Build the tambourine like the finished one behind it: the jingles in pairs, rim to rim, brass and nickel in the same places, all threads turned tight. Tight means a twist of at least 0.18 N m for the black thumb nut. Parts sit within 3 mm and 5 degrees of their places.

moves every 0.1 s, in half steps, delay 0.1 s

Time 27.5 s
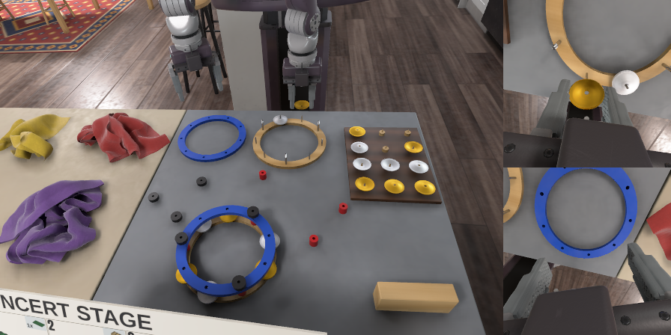C544 R454610437501600500405501468094e457483444 L521629441500600500401500512041e520502439

L502532500
L502526502
L502520504
L502516502
L502518502
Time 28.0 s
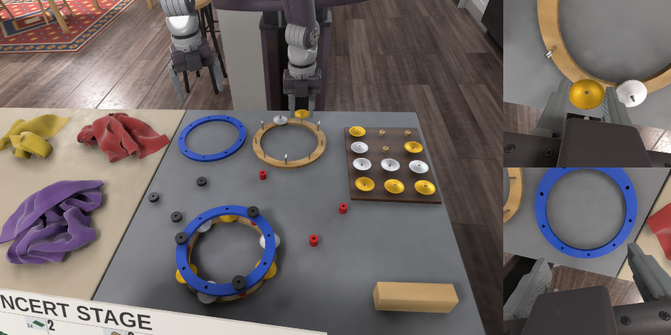C544 R454610437501600500405501468094e457483444 L521636440500600500401500512041e518510437

L502522500
L500520500
L500514502500500500510
L502506502500500500508
hold
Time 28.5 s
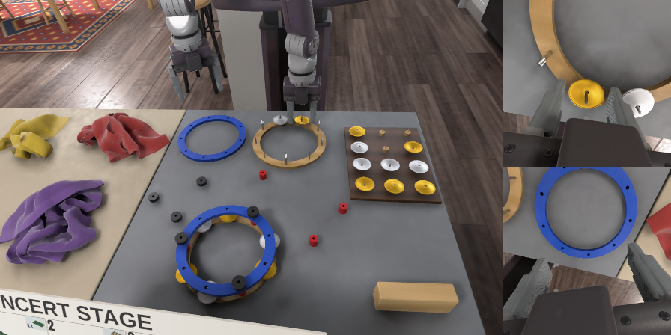C544 R454610437501600500405501468094e457483444 L521641440501600500401501512050e518514437

hold
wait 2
L500486502
L502470502
L508452499
L519442492
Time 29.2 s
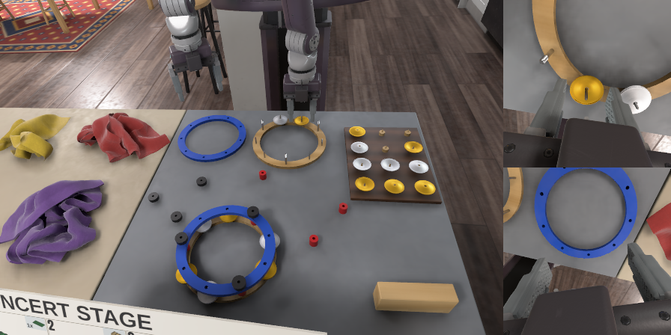C544 R454610437501600500405501468094e457483444 L521637440500600500401500512049e519508437

L550454476
L582476463
L598492455
L599500453
L599506453
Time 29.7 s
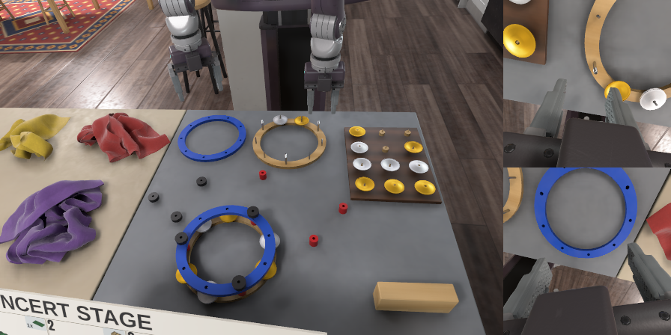C544 R454610437501600500405501468094e456483444 L539628431499600500401499512049e541502426

L592512457
L563522471
L535530486
L513522494
hold
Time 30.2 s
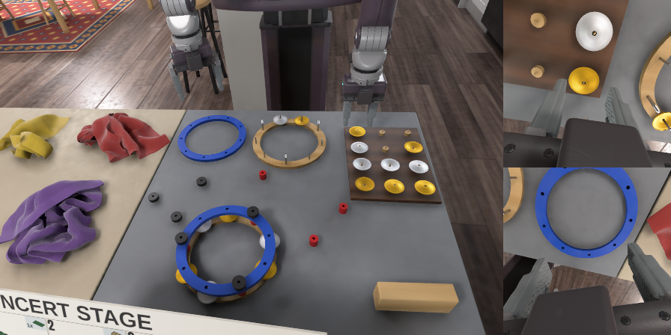C544 R455610437501600500405501468094e457483444 L557634422500600500401500512049e557507419

hold
hold
L500510504
L500522504
L502524502
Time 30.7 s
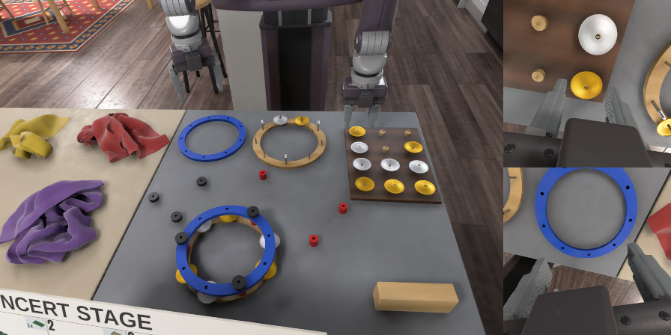C544 R455610437501600500405501468094e457483444 L557636422500600500401500512049e556510419

L502518500
L500510502
hold
hold
L500498502500500500488
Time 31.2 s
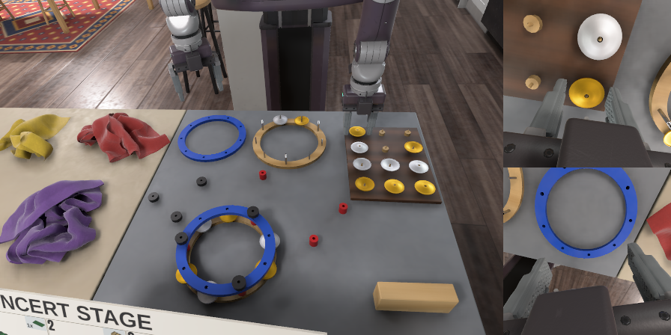C544 R455610437501600500405501468094e457483444 L557640422500600500401500512049e556513418

hold
L500500500
hold
hold
hold
L500486502
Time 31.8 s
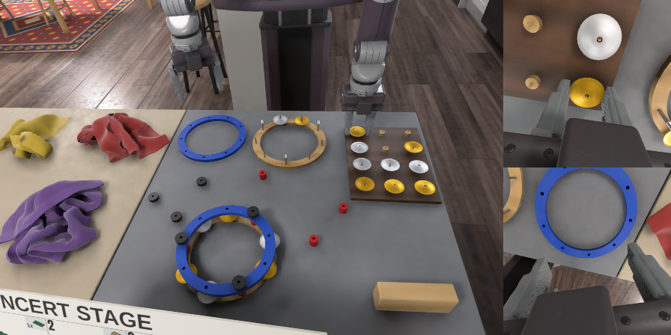C544 R455610437501600500405501468094e457483444 L557640422500600500401500512041e556513418

L500470502
L500448502
L493434507
L458446523
L424466539
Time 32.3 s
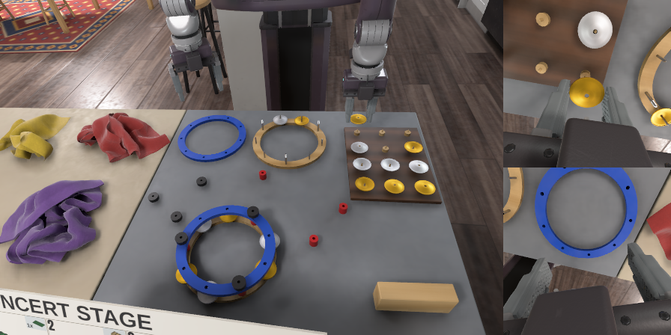C544 R455610437501600500405500468094e457483444 L553627424500600500401501512041e552500423

L407484549
L401496551500500502500
L401502551
L407504549
L432512538
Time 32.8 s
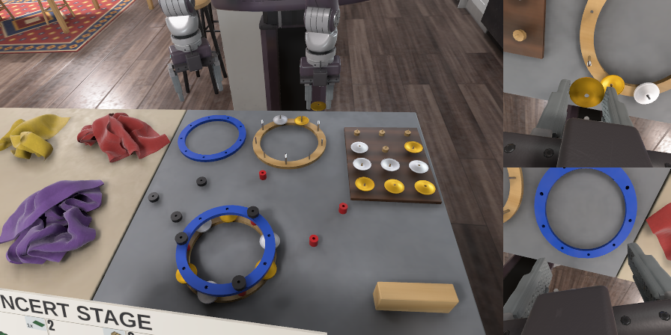C544 R454610437501600500405501468094e457483444 L527625438501600499401501512041e526499437

L458520523
L483514510
L496504504
hold
hold
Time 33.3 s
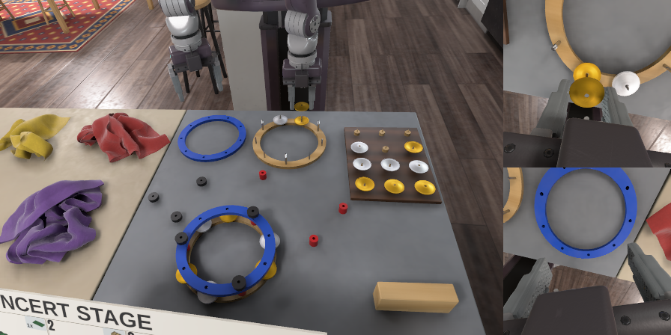C544 R454610437501600500405501468094e457483444 L521628441500600500401500511041e520502440

L502516502
L502532502
L502532502
L502526502
L502524502
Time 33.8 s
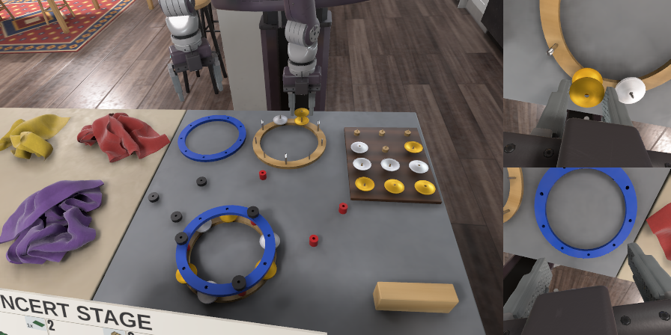C544 R454610437501600500405501468094e457483444 L521635441500600500401500512041e519508438

L502522502
L502518502
L500514500500500500510
L500508502500500500508
hold
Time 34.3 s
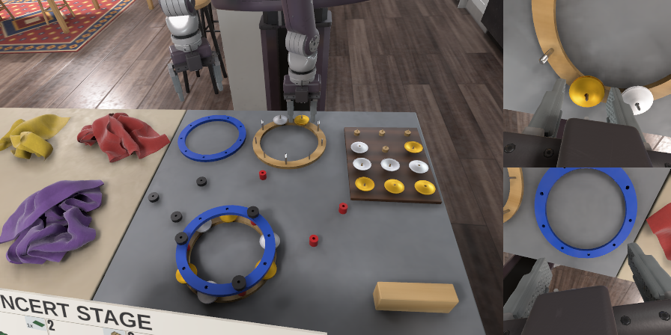C544 R454610437501600500405501468094e457483444 L521640441501600500401501512049e518513437

hold
hold
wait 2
L502486500
L504470500
L510454497
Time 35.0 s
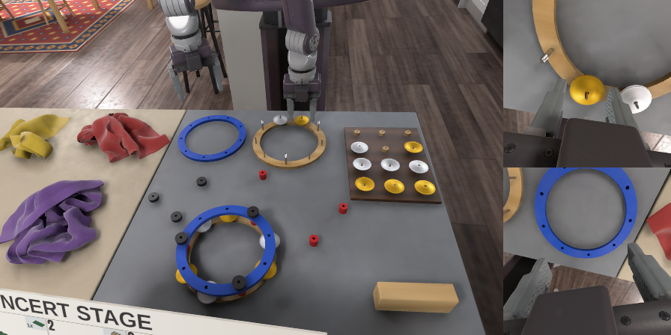C544 R454610437501600500405501468094e457483444 L521637440500600500401500512049e519510438

L521446490
L551460474
L580478457
L591494450
L595500449
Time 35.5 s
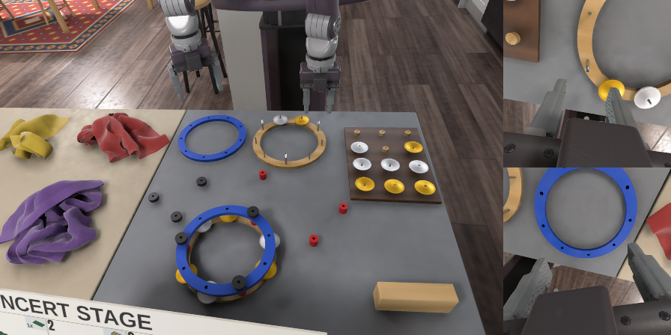C544 R454610437501600500405501468094e456483444 L536628431500600500401500512049e536502429

L595500449
L595500451
L595500449
L593500447
L593502449
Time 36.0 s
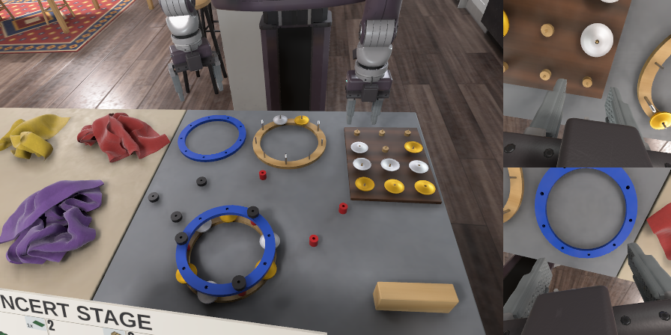C544 R455610437501600500405501468094e456483444 L562628417500600500401500512049e563502421

L593502447
L591502448
L587506452
L565516467
L536524482
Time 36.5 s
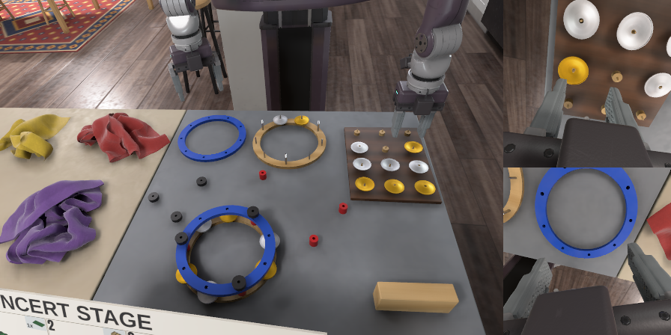C544 R455610437501600500405501468094e456483444 L585631404500600500401500512049e582505419

L515518492
hold
hold
hold
L500512500
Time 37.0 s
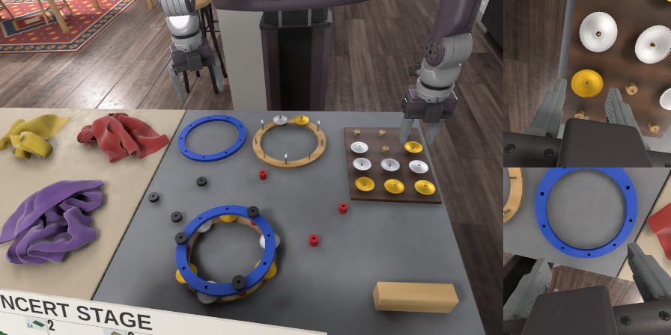C544 R455610437501600500405501468094e457483444 L587633403500600500401500512049e583508418

L500526498
L500528498
L500520500
hold
hold
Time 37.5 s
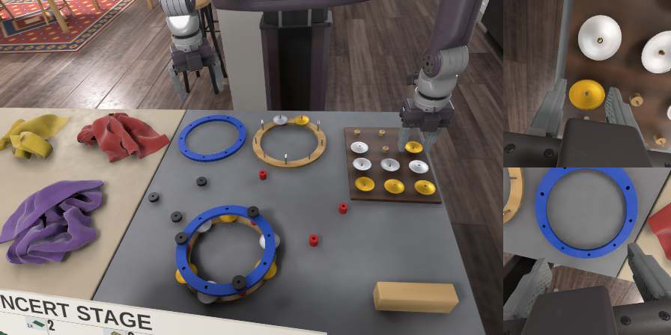C544 R455610437501600500405501468094e457483444 L587639402500600500401500512049e583514417

L500498502500500500488
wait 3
L498500502
hold
hold
L500486502
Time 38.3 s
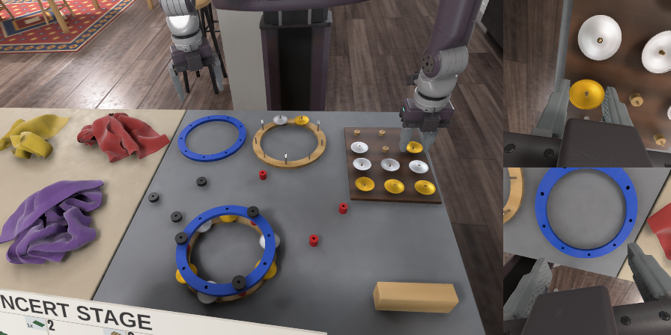C544 R455610437501600500405501468094e457483444 L587639402500600500401500512041e583514417

L500470502
L498448502
L490434503
L457444509
L419462515500500500500
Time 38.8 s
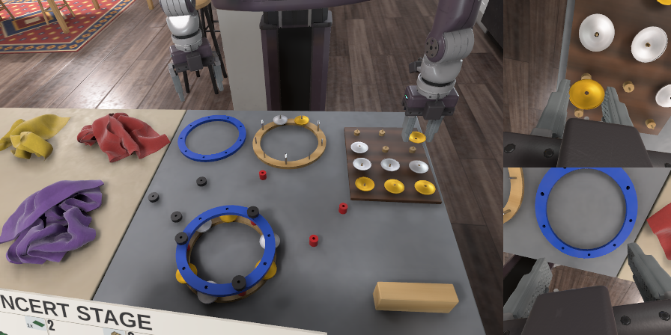C544 R455610437501600500405500468094e457483444 L585627402500600500401500511041e579501420

L398482520
L390494522
L390500520
L390500522
L390500522
